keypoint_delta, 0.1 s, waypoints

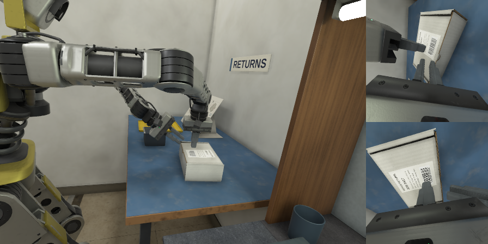R 74 281 719, -2 98 17, -99 0 -13, 0. L 13 270 734, 81 57 10, -57 82 -7, 13. Base. Camera 1174, 3 25 97, 100 -10 0

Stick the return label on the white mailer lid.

R500498498499499500499499500 L500498502500500500500500500 B500500500
